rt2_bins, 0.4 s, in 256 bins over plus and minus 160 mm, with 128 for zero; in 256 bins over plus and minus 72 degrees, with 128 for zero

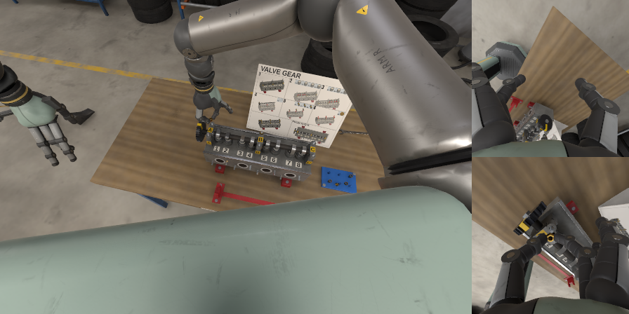R 564 32 226, -1 0 -100, 55 -84 0, 9, tips 0 -14 145, 23 78 145, 0 12 146, -23 81 144. L 490 453 315, 0 1 -100, 99 16 0, 83, tips 0 52 145, 23 -102 130, 0 -49 146, -23 -102 129. Base. Camera 118 -5 780, 44 -6 -90, -13 -99 0

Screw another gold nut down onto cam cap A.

0 128 128 121 128 128 128 255 128 128 128 128 128 128 128 128 128 128 128 128 128 128 128 128 128 128 85 128 128 128 128 128 128 128 128 128 128 128 128 128 128 128
